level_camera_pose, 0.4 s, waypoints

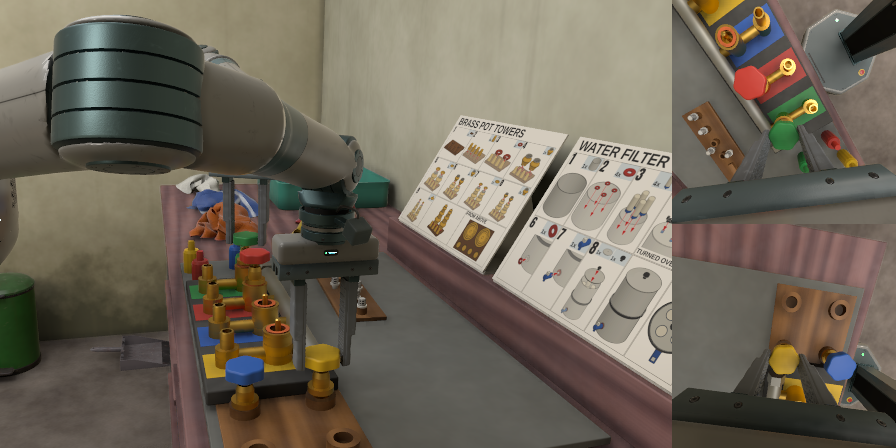R -5 373 744, 0 100 0, -96 0 -29, 50. L -158 321 1121, 0 100 0, -99 0 11, 50. Base. Camera 1277, 1 25 97, 100 -4 0
R499593436500600500404500471050 L460580530500600500401500511050 B500500500

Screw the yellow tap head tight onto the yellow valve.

R497579438500600500413500451040 L460580530500600500446500584040
